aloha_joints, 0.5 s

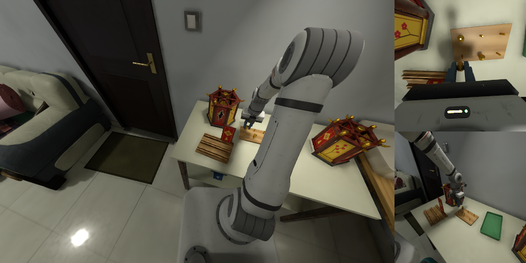R joints 15 27 114 0 39 -1, 523 -119 104, 1 0 -100, -25 -97 0, 18. Torso joints 462. Base. Camera -1 154 706, 62 3 -79, 5 -100 0
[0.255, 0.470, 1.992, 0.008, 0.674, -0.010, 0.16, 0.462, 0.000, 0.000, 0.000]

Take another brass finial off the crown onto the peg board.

[0.262, 0.525, 2.012, -0.005, 0.599, 0.009, 0.00, 0.462, 0.000, 0.000, 0.000]
